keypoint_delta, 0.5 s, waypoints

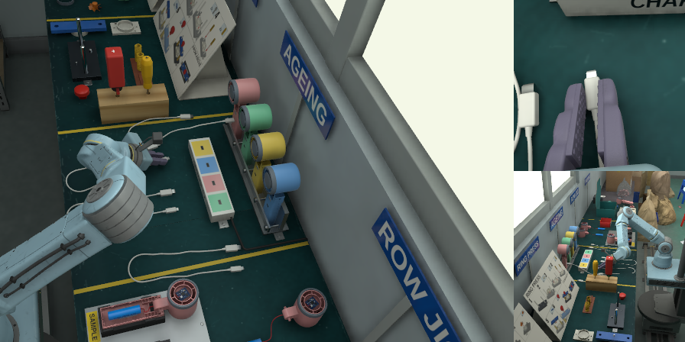R -95 1012 831, 70 55 45, 54 1 -84, 11. Base. Camera 1033, 13 77 63, 99 -16 0

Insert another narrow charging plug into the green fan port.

R557445513519499472503499488
